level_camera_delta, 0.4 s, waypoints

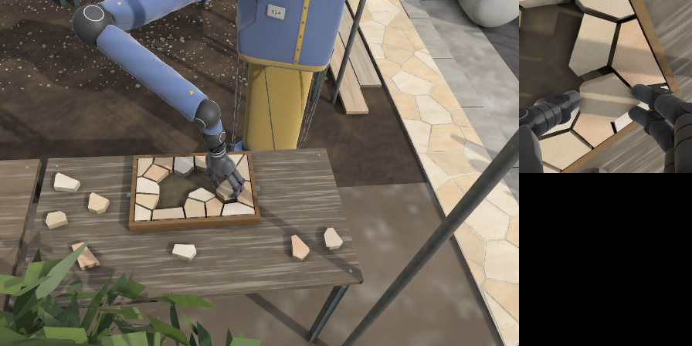R -16 1278 918, 18 98 -10, 85 -20 -49, 62, tips 0 -42 176, 15 42 178, -15 42 178. Base. Camera 1369, 7 79 61, 100 -9 0

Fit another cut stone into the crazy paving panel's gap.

R499507500502499499485t500519495i500483497m500484497 B500500500
